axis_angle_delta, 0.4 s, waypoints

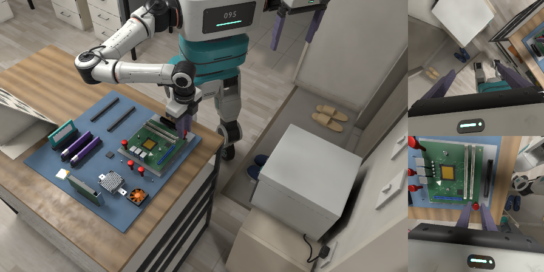R 394 -260 74, 0 0 -100, -52 86 0, 27. L 346 136 327, 0 0 -100, 0 -100 0, 128. Base. Camera 1029 -497 903, -56 28 -78, 38 92 6

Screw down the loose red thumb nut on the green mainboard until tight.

right position: 0.0 0.0 0.0; rotation: 0.01 0.00 1.00 11.4; gripper: 0.0
left position: 0.0 0.0 0.0
base: 0.0 0.0 0.0
